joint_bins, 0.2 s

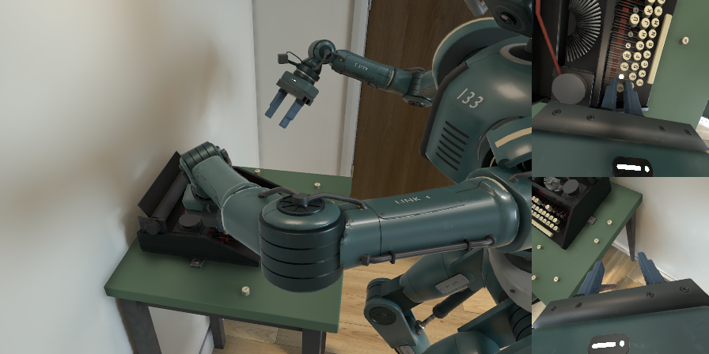R joints 15 53 -1 107 -101 75 -27, 492 -318 901, 49 48 -73, 71 -71 1, 60. L joints 94 31 -106 85 -71 61 -42, 519 81 862, 0 -34 -94, -100 0 0, 13. Torso joints 338. Base. Camera 282 700 1444, 19 -79 -58, -98 -22 -3

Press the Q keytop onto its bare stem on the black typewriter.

128 128 128 128 128 128 128 138 126 127 127 127 127 126 127 0 128 128 128 128
